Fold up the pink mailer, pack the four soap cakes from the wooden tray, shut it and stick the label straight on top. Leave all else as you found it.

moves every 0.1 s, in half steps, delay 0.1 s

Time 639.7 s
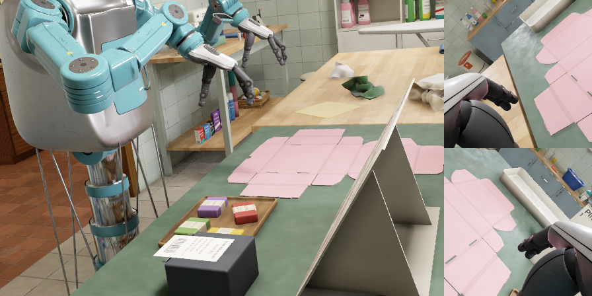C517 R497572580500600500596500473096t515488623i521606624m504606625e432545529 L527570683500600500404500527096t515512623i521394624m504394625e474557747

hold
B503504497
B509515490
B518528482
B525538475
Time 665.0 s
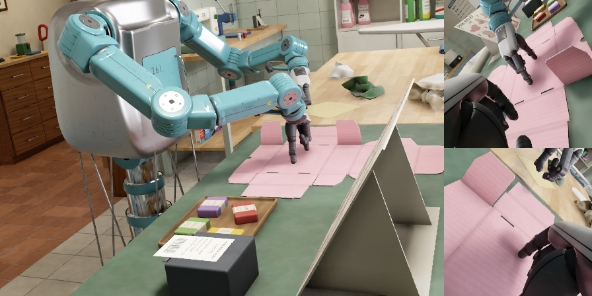C517 R542622619501600501546499589062t515493624i515597626m506543574e466574575 L553611675501599484489516598014t517473606i517433607m506456574e504579755

Rt500505501i500504499 L525574528504490500500
Rt500505501 L514564513
Rt500506502i499504499 L504544500500498500500
L501520494
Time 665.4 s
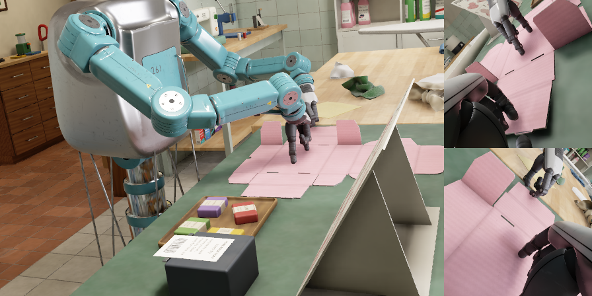C517 R542622619501600501546499589062t515493624i515597626m506543574e466574575 L557625680502599486483514598014t517473606i517433607m506456574e500582755

L496508485
Rt500507501i500503499 L494504478
L496502483
Ri500502499 L498502488500500500500
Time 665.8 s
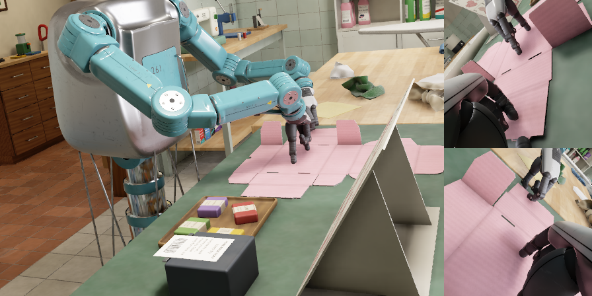C517 R542622619501600500546500589063t515493625i515600625m506543574e466574575 L556626678503599486483514597015t516474607i517433607m506456574e499583754

Rt500508501
hold
Rt500509501i500501500 Lt503498499
Ri501501500
Rt500509501i501500500 L498502488
Rt500510501 L498498488t503497499
Ri501499501 L498494488
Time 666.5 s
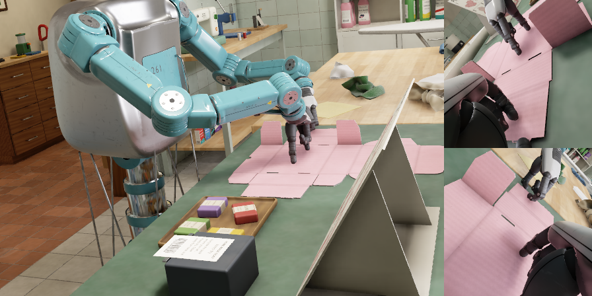C517 R542622619501600500546500589063t515493624i515600625m506543574e466574575 L556626678503599487483514598016t516475607i517433607m506456574e500583754

Rt500511502 L498486490497500501500
L496480489494500499500t504496498
Ri500498500 L497476488489500500500t504495498
Rt499511502i500498500 L497472488487500499500
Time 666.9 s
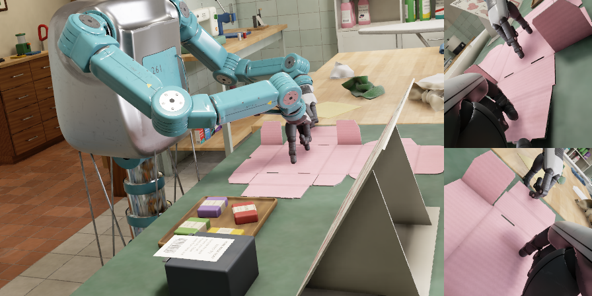C517 R542622619501600500546500589063t515494624i515600625m506543574e466574575 L556623678503599485483515597016t516476607i517433607m506456574e500583755

L495472487485500500500t504495498
Rt499512502 L494470484481500498500
Ri500497501 L493466482481500498500t504495499
Rt499513502 L492460479484498497500
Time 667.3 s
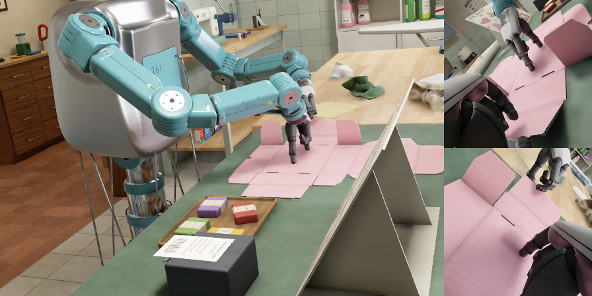C517 R542622619501600500546500589063t515493624i515600625m506543574e466574575 L555617676505597474484526595015t517474605i517433607m506456574e498583756

Rt500513502 L490454472486500498500
Ri501496501 L486452466487500499500t502497500
Rt500514502 L484450456491500500500t501498501
Ri501495501 L481450448494500499500t500499501
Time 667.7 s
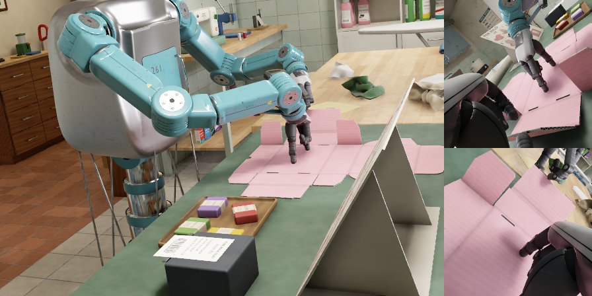C517 R542622619501600500546500589063t515494624i515600625m506543574e466574575 L553607670506593465484536592012t519471605i517433607m506456574e497583756

L480452441
L476458435t499501500
Ri500494501 L474466428t499501500
Rt499515502 L472476425
